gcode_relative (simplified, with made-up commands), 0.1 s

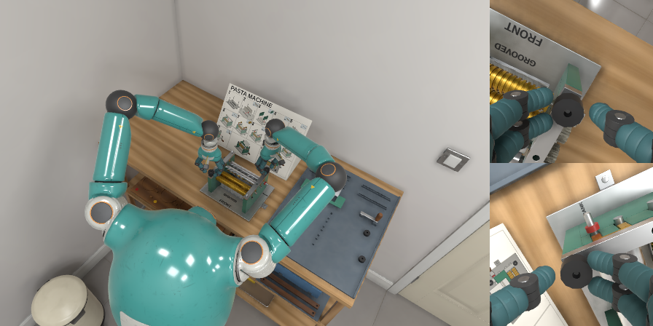R 508 -170 150, 1 1 -100, -78 62 -1, 25, tips 0 -22 145, 12 21 146, -12 21 146. L 414 47 151, 0 -1 -100, -12 99 -1, 29, tips 0 23 145, 12 -23 147, -12 -23 147. Base. Camera -371 -264 1249, 62 13 -78, 29 -96 6

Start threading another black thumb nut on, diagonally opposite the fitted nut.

T1 G91 G1 X0.3 Y0.6 Z0.0 A-0.3 B-0.1 C12.0 S24.8
